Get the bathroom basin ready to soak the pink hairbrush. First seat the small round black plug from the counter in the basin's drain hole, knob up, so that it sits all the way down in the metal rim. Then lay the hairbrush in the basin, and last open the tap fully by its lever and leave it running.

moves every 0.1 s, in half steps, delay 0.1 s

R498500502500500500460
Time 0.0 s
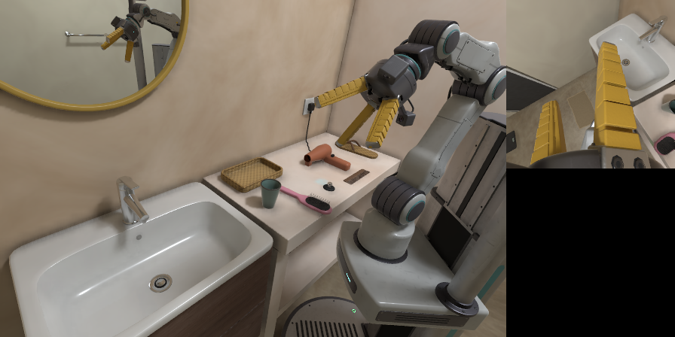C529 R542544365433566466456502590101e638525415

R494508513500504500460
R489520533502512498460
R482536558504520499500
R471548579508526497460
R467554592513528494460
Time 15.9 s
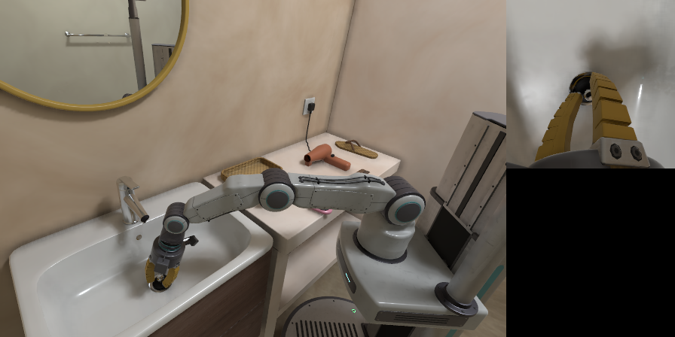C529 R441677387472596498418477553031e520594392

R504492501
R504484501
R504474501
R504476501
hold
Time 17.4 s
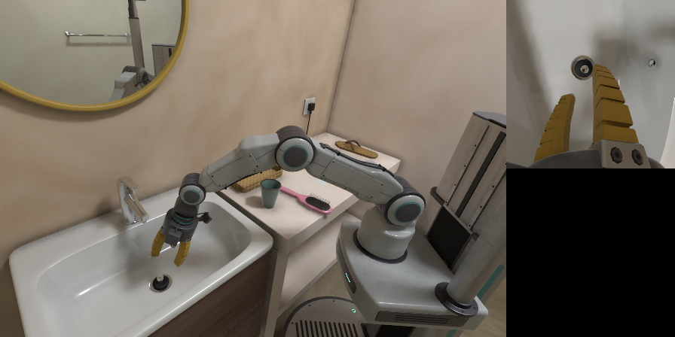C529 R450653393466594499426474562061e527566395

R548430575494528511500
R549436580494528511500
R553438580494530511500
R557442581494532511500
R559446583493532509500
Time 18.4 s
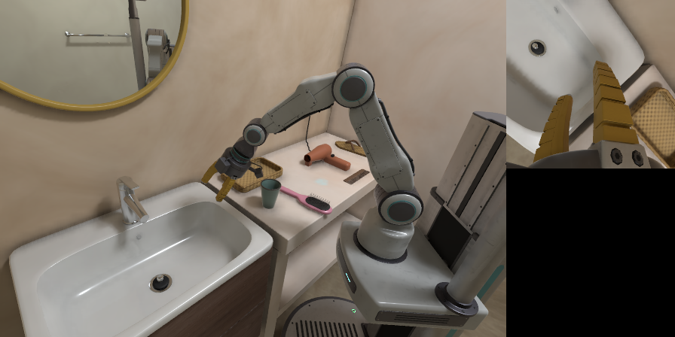C529 R480621433454588513478474594065e559530410

R579464572489536494500
R580468566489536492500
R582472562488536488500
R583476558488534488500
R581478554488534488500
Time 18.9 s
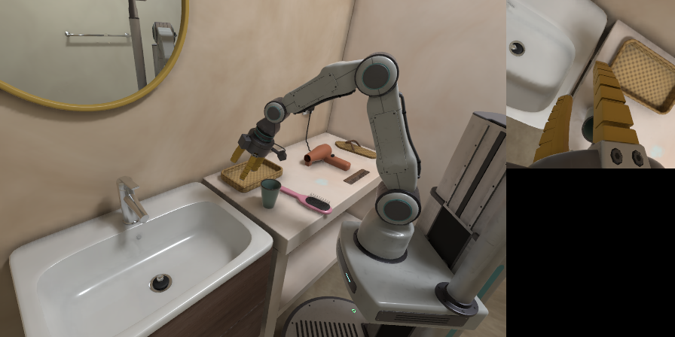C529 R501612450465592518509485598065e573524413

R584484548488534486500
R585488544486532486500
R585496540486532486500
R588502537486534486500
R589512531486534486500
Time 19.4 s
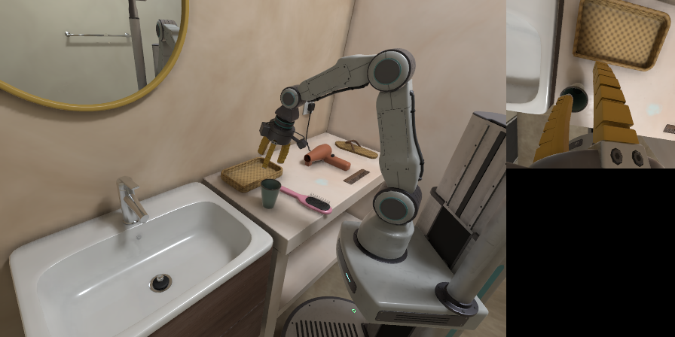C529 R524608460481597515538493592065e582521414

R587526526486532486500
R582546522486530486500
R573564514486528488500
R551572509489522490500
R530570504493514495500
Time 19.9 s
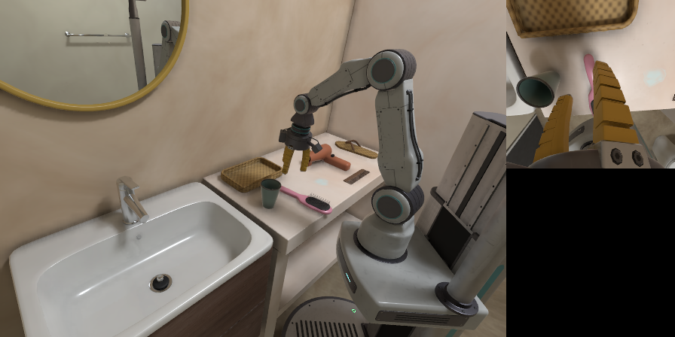C529 R545620465495600505562499579065e584522420

R512558502496508497500
R504544501
R502524500
R500508500
hold
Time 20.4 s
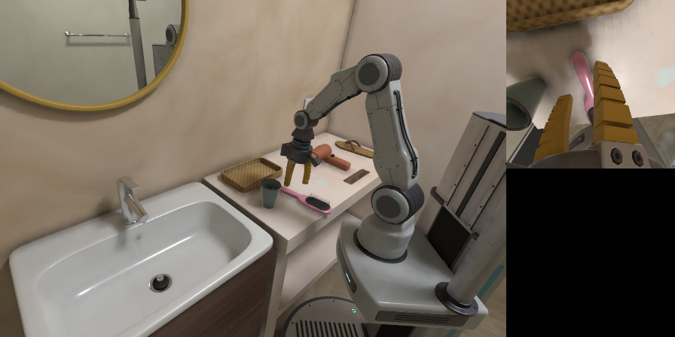C529 R548631466497600503566499575065e580525427

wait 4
R498500500
hold
hold
R498502500
hold
R498502500
R500514500498500498500
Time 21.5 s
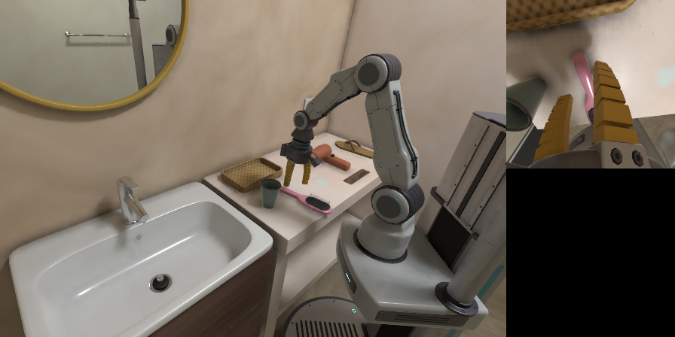C529 R547631466497600503565499576065e580525427

R502528498496500497500
R502540500496500497500
R502546500496500497500
R500544500
R500536498
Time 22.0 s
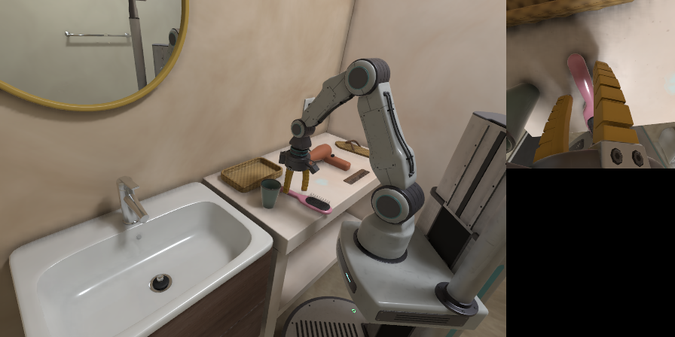C529 R548641465500600500565500576065e576529432

R500522498
R500512500
R500506500
hold
hold
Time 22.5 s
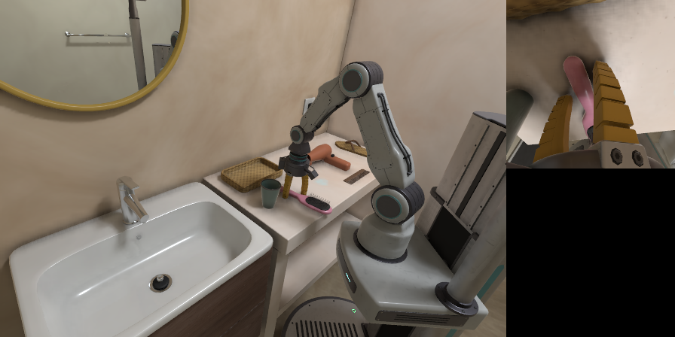C529 R548645465500600500566500576065e574531435

R498502500500500500490
R498502500500500500490
R498502500500500500490
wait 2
R498502500500500500460
R496502501500500500460
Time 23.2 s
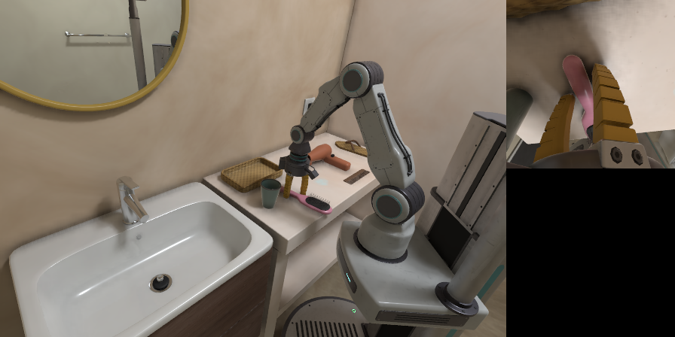C529 R548645465500600500565500576057e574531435

R496502499500500500460
R498502500500500500460
R498502500500500500460
R498500498500500500460
R500500498500500500460
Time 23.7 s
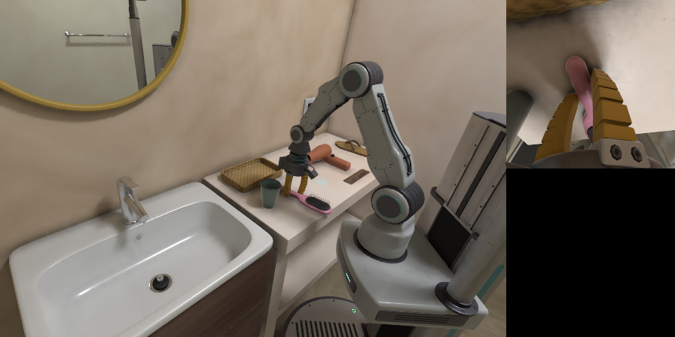C529 R548645466500600500566500575040e574531435

hold
hold
hold
R498486500
R498466500500502500500
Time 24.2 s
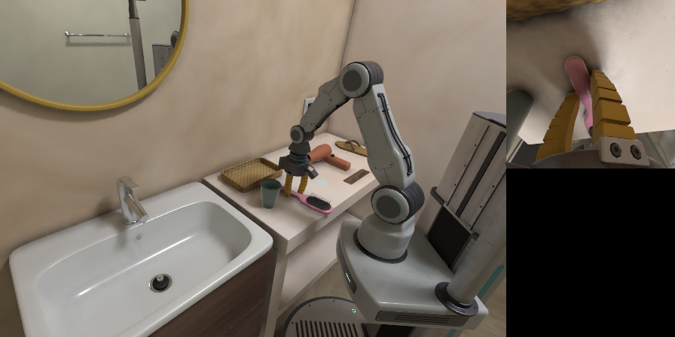C529 R548644465500600500566500575037e574531434

R494438499502510502500
R488420498505520505500
R479408493507526507500
R469402490509528511500
R454406485510526514500
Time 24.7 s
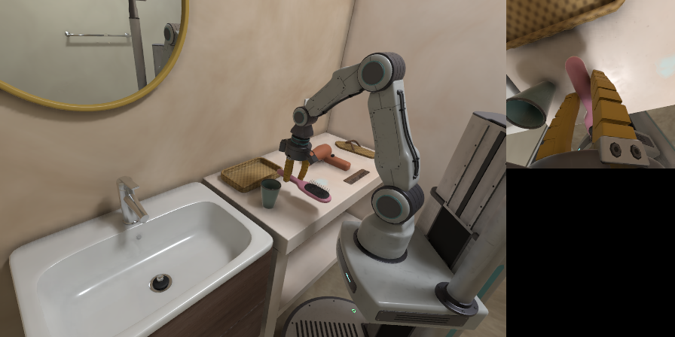C529 R545625465496600505576500564037e581524424

R439418477510526516500
R424436467506526517500
R415452460505524519500
R408472449501524520500
R405488440499524522500
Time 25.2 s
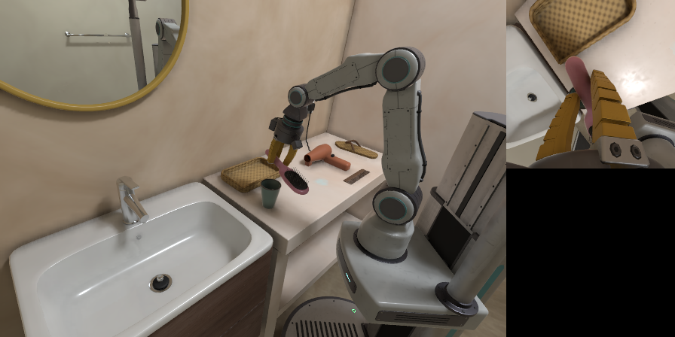C529 R527607457482597514589510545037e586520413

R407506432495526522500
R411520429491528519500
R418532426486528514500
R424538425484530512500
R432544424482530510500
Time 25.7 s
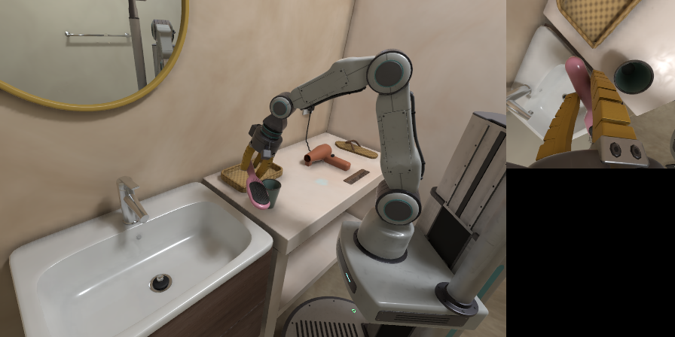C529 R505610440470595513594527519037e578521410

R440548425483530508500
R448554428481530503500
R451556431482532499500
R457560433482532496500
R461562434483532492500
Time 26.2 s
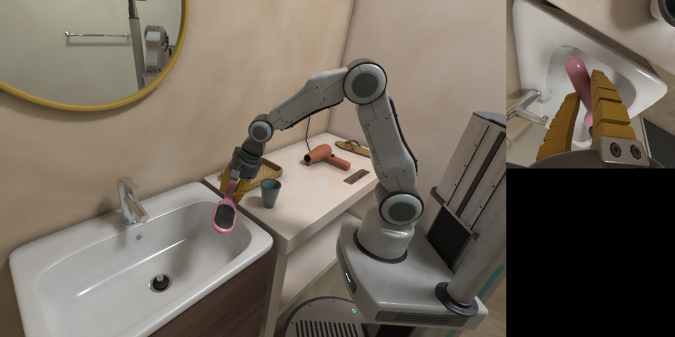C529 R490624423470595507594531487037e564527407

R467566437485530490500
R470568441488530488500
R473572446488532488500
R475574450490532486500
R478580455492532485500
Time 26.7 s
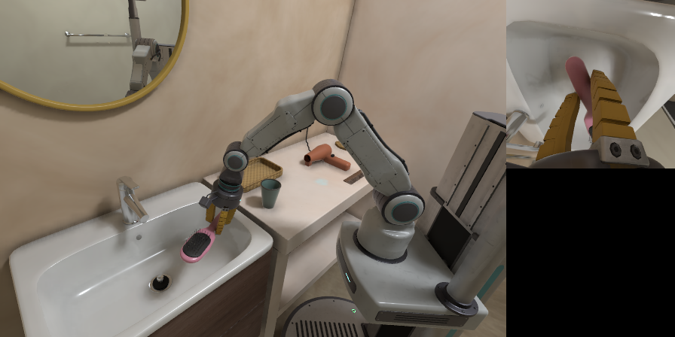C529 R482642408482598502588517457037e546539403

R482584457494532483500
R483590465496532485500
R484592471498530488500
R488586482497526490500
R493574489499522492500
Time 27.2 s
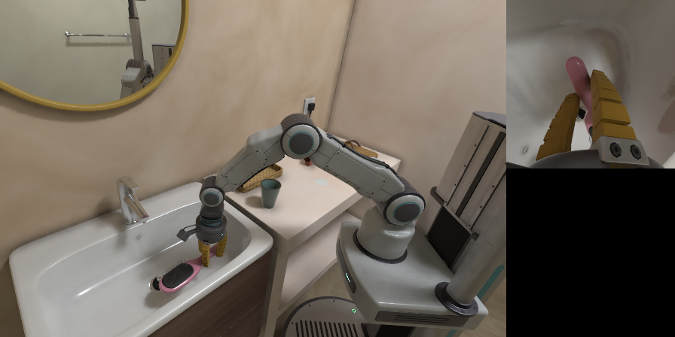C529 R477666398497600500574503433037e530559398

R494558497501516496500
R496544501500510498500
R498528502
R500516502
R500510502
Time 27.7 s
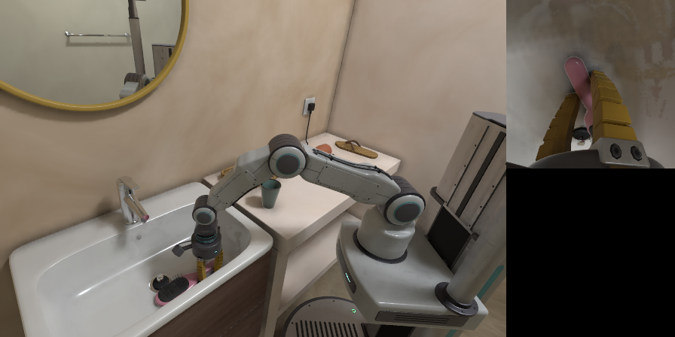C529 R475678397501600500566500425037e524573397

hold
hold
R500500502500500500500
hold
hold
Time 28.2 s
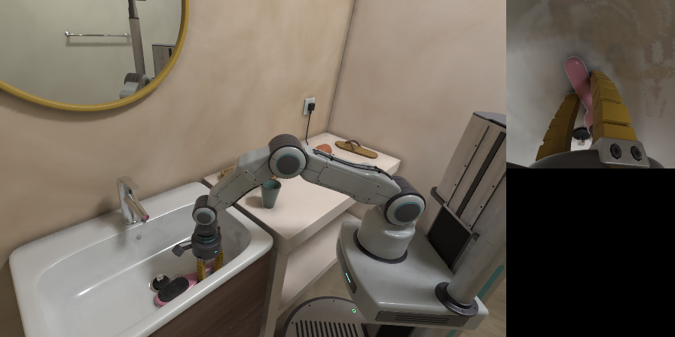C529 R475678397501600500566500425037e524573397

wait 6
R500500502500500500515
hold
hold
hold
R502498500
